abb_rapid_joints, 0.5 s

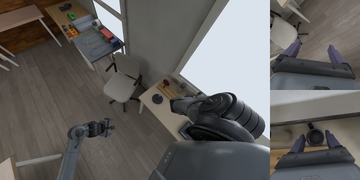R joints 15 16 132 50 0 -24 138, -22 -732 56, -7 -55 -83, -99 13 0, 69. L joints 40 18 -64 82 -74 -32 164, 400 2 248, -8 -30 -95, -53 82 -22, 94. Torso joints 733. Base. Camera 199 -49 1046, 28 -35 -89, -78 -62 0
T_ROB_R: MoveAbsJ [15.5,16.2,132.0,49.6,0.2,-24.4,138.1], vmax, fine, tool0;
T_ROB_R: g_MoveTo 68.9;
T_ROB_L: MoveAbsJ [39.7,18.4,-63.5,82.1,-74.5,-31.7,164.1], vmax, fine, tool0;
T_ROB_L: g_MoveTo 94.0;
Set_torso [732.9];
Set_base [0.0,0.0,0.0];

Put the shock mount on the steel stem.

T_ROB_R: MoveAbsJ [15.3,16.3,132.0,49.1,0.2,-24.1,138.1], vmax, fine, tool0;
T_ROB_R: g_MoveTo 44.6;
Set_base [0.0,-0.1,0.0];
